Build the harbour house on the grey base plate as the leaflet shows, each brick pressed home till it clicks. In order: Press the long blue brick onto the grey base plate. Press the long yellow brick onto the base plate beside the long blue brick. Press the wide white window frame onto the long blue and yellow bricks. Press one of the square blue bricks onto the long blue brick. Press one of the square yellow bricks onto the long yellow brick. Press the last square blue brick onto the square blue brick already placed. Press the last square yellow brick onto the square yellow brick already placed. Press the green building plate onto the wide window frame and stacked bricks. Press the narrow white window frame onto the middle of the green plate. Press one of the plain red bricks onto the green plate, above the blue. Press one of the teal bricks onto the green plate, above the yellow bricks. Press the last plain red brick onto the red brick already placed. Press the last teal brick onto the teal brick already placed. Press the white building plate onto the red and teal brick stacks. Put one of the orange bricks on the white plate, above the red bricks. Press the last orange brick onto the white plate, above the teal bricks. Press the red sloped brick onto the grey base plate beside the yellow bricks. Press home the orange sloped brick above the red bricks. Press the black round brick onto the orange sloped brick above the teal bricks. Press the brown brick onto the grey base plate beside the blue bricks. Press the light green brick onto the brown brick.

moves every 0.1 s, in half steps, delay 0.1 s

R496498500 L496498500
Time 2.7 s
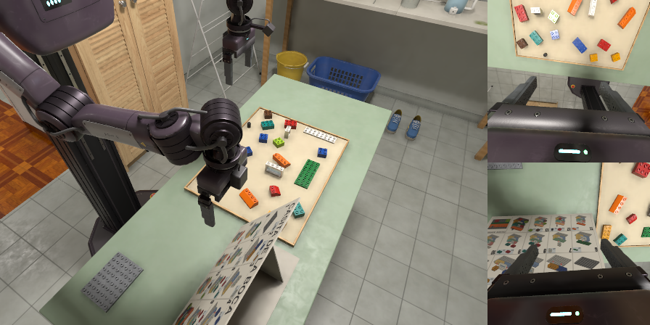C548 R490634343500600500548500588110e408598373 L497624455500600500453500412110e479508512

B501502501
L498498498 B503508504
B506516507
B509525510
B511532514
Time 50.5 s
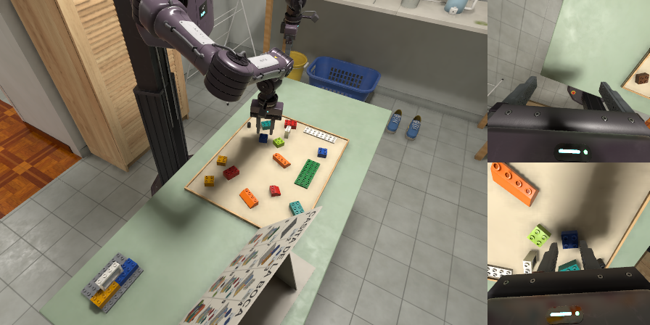C548 R521688460500600500401500517038e490591399 L550658558500600500478500403110e518543608

hold
hold
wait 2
R494510500
R494522500
R496530500
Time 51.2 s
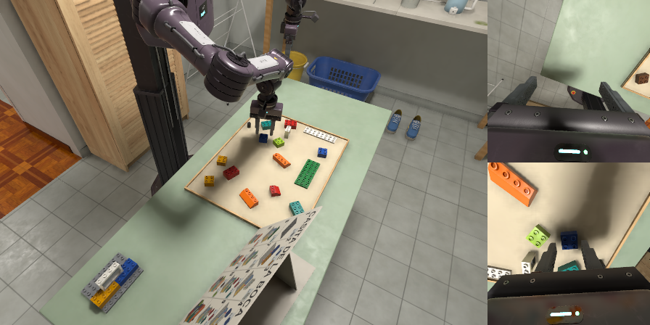C548 R521690460500600500401500517043e490592400 L550658558500600500478500403110e518543608

R496530500
R496520498
R498510500
R500504500
R498502500
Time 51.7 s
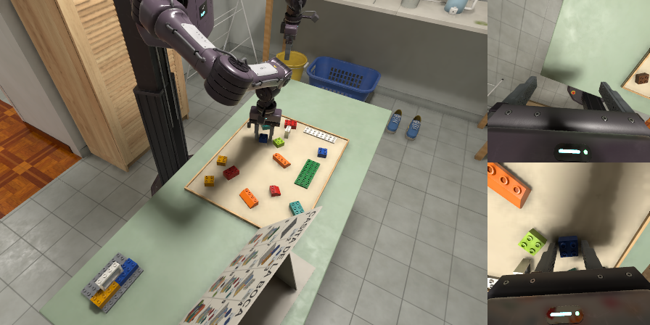C548 R521695461500600500401500517043e490595401 L551658558500600500478500403110e518543608

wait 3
R498498498500500500460
R498498498500500500460
R498500500500500500460
R498500500
R498498500500500498464
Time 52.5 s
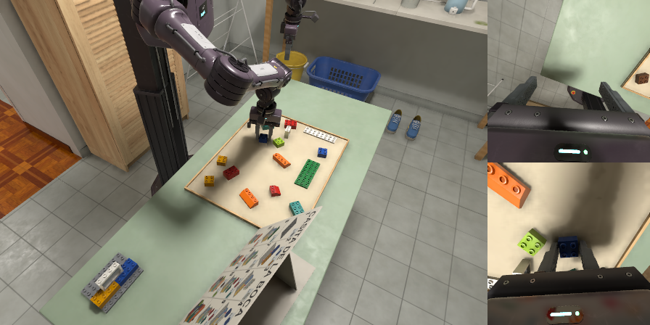C548 R520696461499600500401499517031e490595401 L550658558500600500478500403110e518543608

R498498498
hold
hold
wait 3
R496480494
R487462485
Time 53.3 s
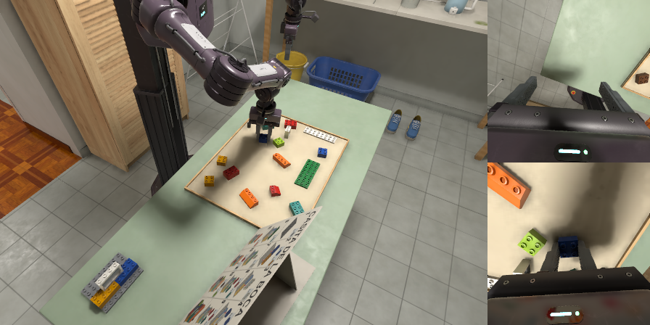C548 R520695460500600500401500517031e490594400 L551658558500600500478500403110e518543608

R469458462
R451464439500502502500
R442470424502504500500e423464439
R438478416502506500500
R436482414500508500500
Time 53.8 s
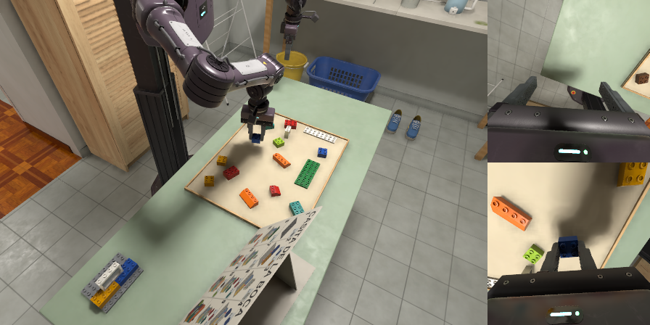C548 R509685446500600500402500519031e471586386 L550658558500600500478500403110e518543608

R434486415498508500500
R434488417498508502500
R436490416500510502500
R436490416500510500500
R434490415500508500500
